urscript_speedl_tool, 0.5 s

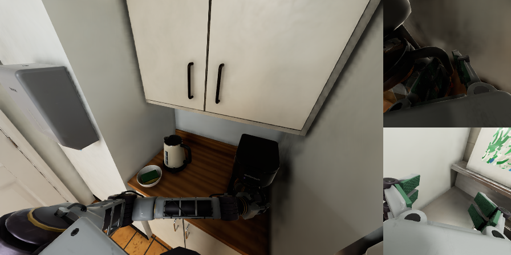R 656 261 48, -20 35 91, 97 17 15, 112. L 319 612 325, 82 48 32, 37 -1 -93, 34. Camera 724, 0 52 85, 100 0 0

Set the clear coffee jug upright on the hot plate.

speedl(in_tool([0.000, 0.000, 0.000, 0.00, 0.00, 0.00]), a=5) # right
rq_move(0) # right
speedl(in_tool([-0.042, 0.000, -0.096, 0.00, 0.00, 0.00]), a=5) # left
rq_move(177) # left
